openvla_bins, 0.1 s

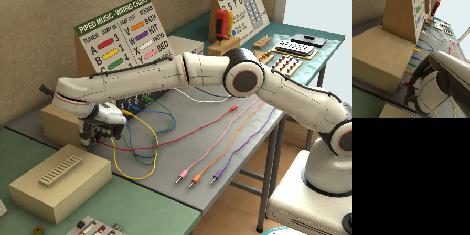R -243 75 1322, -20 76 61, 56 -43 71, 0, tips 24 54 154, 26 79 156, 9 64 89, -15 61 79, -31 59 72. Base. Camera 800, 0 -85 -52

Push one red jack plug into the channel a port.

128 128 128 128 128 128 0 128 126 128 128 129 128 128 128 128 128 128 128 128 128 128 128 128 128
